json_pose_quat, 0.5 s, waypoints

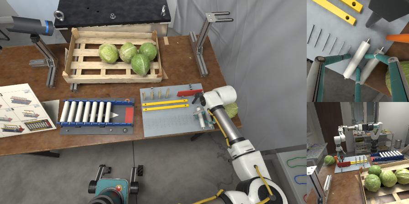R 521 -576 24, 0 0 -100, 14 -99 0, 47, tips 0 -30 199, 25 15 199, -26 15 199. Base. Camera 227 -263 868, 41 -2 -91, 3 -100 3
{"arm": {"position": [0.521, -0.576, 0.024], "rotation": [0.000, 0.997, 0.073, 0.000], "gripper": 0.047, "thumb": [0.000, -0.030, 0.199], "index": [0.025, 0.015, 0.199], "middle": [-0.026, 0.015, 0.199]}, "base": [0.000, 0.000, 0.000]}

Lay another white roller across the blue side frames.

{"arm": {"position": [0.521, -0.576, 0.023], "gripper": 0.030, "thumb": [0.000, -0.022, 0.199], "index": [0.017, 0.010, 0.198], "middle": [-0.016, 0.009, 0.198]}}
